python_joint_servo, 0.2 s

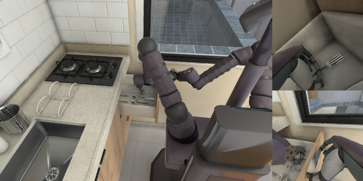R joints -5 50 44 133 -138 51 167, 412 265 186, -2 64 -77, 100 1 -1, 35, tips 16 7 140, 15 75 135, 7 38 65, -9 36 57, -23 36 52. L joints 19 29 -11 127 -23 -19 -10, 493 418 -4, 0 0 -100, -100 0 0, 0, tips 17 -30 122, 17 -50 123, 7 -37 66, -9 -37 57, -22 -35 52. Torso joints 380. Camera -511 302 983, 71 12 -69, 14 -99 -2
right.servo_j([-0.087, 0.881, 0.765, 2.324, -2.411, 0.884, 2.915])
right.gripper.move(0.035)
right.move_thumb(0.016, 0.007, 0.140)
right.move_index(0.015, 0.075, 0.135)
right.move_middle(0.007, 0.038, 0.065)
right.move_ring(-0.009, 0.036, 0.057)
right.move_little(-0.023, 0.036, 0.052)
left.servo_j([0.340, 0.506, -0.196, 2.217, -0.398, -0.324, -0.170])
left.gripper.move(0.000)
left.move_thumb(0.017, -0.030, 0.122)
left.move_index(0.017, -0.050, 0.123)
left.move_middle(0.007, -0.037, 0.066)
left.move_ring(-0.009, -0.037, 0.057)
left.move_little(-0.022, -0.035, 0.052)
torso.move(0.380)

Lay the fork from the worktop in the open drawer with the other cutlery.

right.servo_j([-0.087, 0.876, 0.767, 2.325, -2.407, 0.890, 2.919])
right.gripper.move(0.021)
right.move_thumb(0.020, 0.030, 0.137)
right.move_index(0.017, 0.057, 0.131)
left.servo_j([0.338, 0.505, -0.197, 2.215, -0.396, -0.322, -0.171])
left.gripper.move(0.001)
left.move_thumb(0.017, -0.028, 0.122)
left.move_index(0.017, -0.052, 0.123)
left.move_middle(0.007, -0.036, 0.066)
left.move_ring(-0.009, -0.036, 0.058)
